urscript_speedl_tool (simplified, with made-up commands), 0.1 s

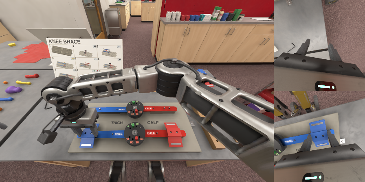R -194 378 124, 1 98 -18, -100 0 -1, 51. L -440 281 82, 0 100 0, -42 0 -91, 62. Base. Head 0 47. Camera 431, 0 73 68, 100 0 0

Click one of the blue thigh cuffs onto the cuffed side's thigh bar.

right: speedl(in_tool([0.009, 0.000, -0.049, 0.00, 0.00, 0.00]), a=5)
right: rq_move(160)
left: speedl(in_tool([0.000, 0.000, 0.000, 0.00, 0.00, 0.00]), a=5)
left: rq_move(112)
set_base([0.000, 0.000, 0.00])
set_head([0.00, 0.00])
